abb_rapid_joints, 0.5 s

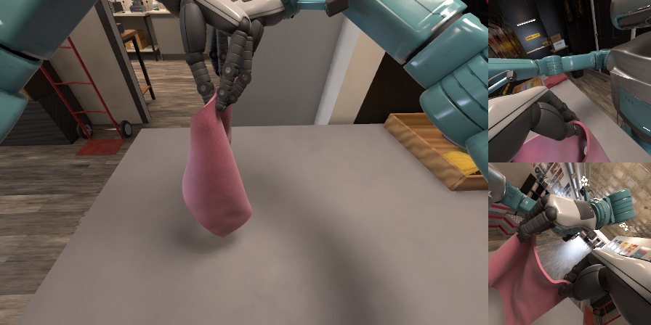R joints 114 10 -69 51 130 -81 -50, 551 33 1163, -5 31 -95, -15 94 31, 0, tips 18 39 126, 22 51 126, 7 48 125. L joints 112 19 -59 77 128 -98 -10, 419 32 1177, -38 2 -93, 5 100 0, 0, tips 15 -37 125, 22 -49 125, 4 -48 125. Torso joints 226. Base. Head 0 43. Camera 186 0 1285, 73 0 -68, 0 -100 0
T_ROB_R: MoveAbsJ [114.0,10.3,-69.2,50.7,129.5,-81.4,-50.3], vmax, fine, tool0;
T_ROB_R: g_MoveTo 0.0;
T_ROB_R: Set_thumb [17.6,39.3,125.6];
T_ROB_R: Set_index [21.9,51.0,125.9];
T_ROB_R: Set_middle [7.3,48.0,125.4];
T_ROB_L: MoveAbsJ [111.9,19.1,-59.4,76.7,128.0,-98.0,-10.4], vmax, fine, tool0;
T_ROB_L: g_MoveTo 0.0;
T_ROB_L: Set_thumb [15.0,-37.1,125.5];
T_ROB_L: Set_index [22.3,-49.2,125.3];
T_ROB_L: Set_middle [3.6,-48.0,124.6];
Set_torso [225.7];
Set_base [0.0,0.0,0.0];
Set_head [0.0,42.9];

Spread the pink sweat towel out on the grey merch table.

T_ROB_R: MoveAbsJ [110.5,13.0,-69.6,58.2,127.5,-76.6,-48.0], vmax, fine, tool0;
T_ROB_R: g_MoveTo 0.1;
T_ROB_R: Set_thumb [18.9,75.8,106.7];
T_ROB_R: Set_index [18.7,26.7,113.3];
T_ROB_R: Set_middle [4.8,37.3,118.3];
T_ROB_L: MoveAbsJ [108.4,23.0,-59.5,85.0,125.4,-94.1,-8.9], vmax, fine, tool0;
T_ROB_L: Set_thumb [18.9,-73.6,107.6];
T_ROB_L: Set_index [17.5,-26.1,112.9];
T_ROB_L: Set_middle [5.2,-37.7,118.9];
Set_base [-0.2,0.2,0.0];
